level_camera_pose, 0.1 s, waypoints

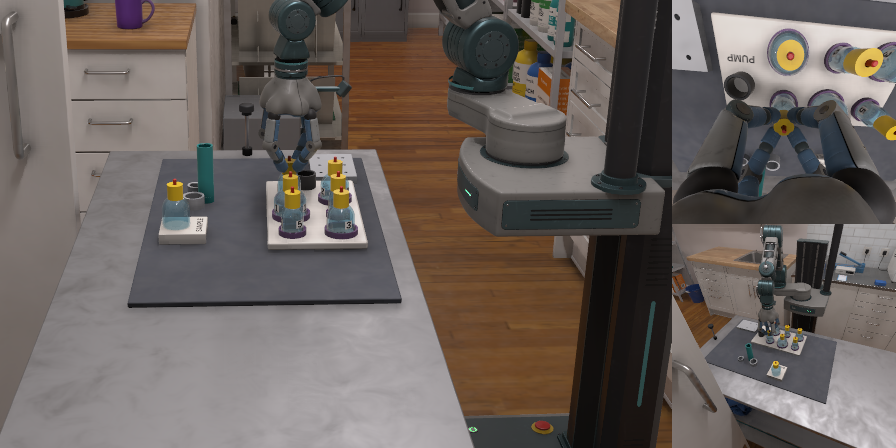R -75 639 1874, -2 100 -1, -59 -2 -80, 20, tips 0 -20 156, 19 0 157, 0 19 157, -19 0 157. Camera 743, 1 38 93, 100 -2 0
R481660719498600499441498420020t500500500i500500500m500500500r500500500

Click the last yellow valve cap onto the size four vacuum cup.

R481660719499600500441500420044t500489501i511500500m500512500r489500500
